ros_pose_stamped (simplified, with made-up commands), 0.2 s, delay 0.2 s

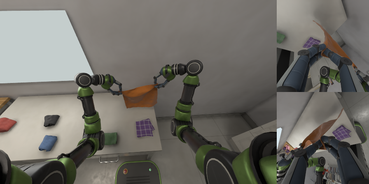R 557 -146 1158, 9 45 -89, -52 -74 -43, 0, tips 0 -7 146, 12 5 147, -12 4 147. L 549 103 1110, 6 -48 -87, 62 -67 41, 0, tips 0 8 146, 12 -1 147, -12 -2 147. Base. Head -3 49. Camera 113 -4 1600, 66 -3 -75, -5 -100 0
right_pose: {position: {x: 0.5571, y: -0.1457, z: 1.1577}, orientation: {x: -0.933, y: 0.272, z: 0.019, w: 0.236}}
right_gripper: {position: 0.0000}
right_thumb: {thumb_x: 0.0000, thumb_y: -0.0069, thumb_z: 0.1461}
right_index: {index_x: 0.0115, index_y: 0.0047, index_z: 0.1470}
right_middle: {middle_x: -0.0115, middle_y: 0.0036, middle_z: 0.1473}
left_pose: {position: {x: 0.5489, y: 0.1027, z: 1.1096}, orientation: {x: 0.912, y: 0.326, z: -0.054, w: 0.245}}
left_gripper: {position: 0.0000}
left_thumb: {thumb_x: 0.0000, thumb_y: 0.0081, thumb_z: 0.1458}
left_index: {index_x: 0.0115, index_y: -0.0009, index_z: 0.1468}
left_middle: {middle_x: -0.0115, middle_y: -0.0022, middle_z: 0.1474}
base: {forward: 0.0000, left: 0.0000, turn_left: 0.000}
head: {pan: -0.049, tilt: 0.849}

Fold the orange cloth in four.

right_pose: {position: {x: 0.5558, y: -0.1358, z: 1.1364}, orientation: {x: -0.918, y: 0.319, z: 0.034, w: 0.232}}
right_thumb: {thumb_x: 0.0000, thumb_y: 0.0085, thumb_z: 0.1388}
right_index: {index_x: 0.0115, index_y: -0.0063, index_z: 0.1418}
right_middle: {middle_x: -0.0115, middle_y: -0.0087, middle_z: 0.1416}
left_pose: {position: {x: 0.5563, y: 0.1156, z: 1.1218}, orientation: {x: 0.914, y: 0.374, z: 0.008, w: 0.155}}
left_gripper: {position: 0.0006}
left_thumb: {thumb_x: 0.0000, thumb_y: -0.0067, thumb_z: 0.1390}
left_index: {index_x: 0.0115, index_y: 0.0102, index_z: 0.1415}
left_middle: {middle_x: -0.0115, middle_y: 0.0100, middle_z: 0.1410}
head: {pan: -0.051, tilt: 0.851}
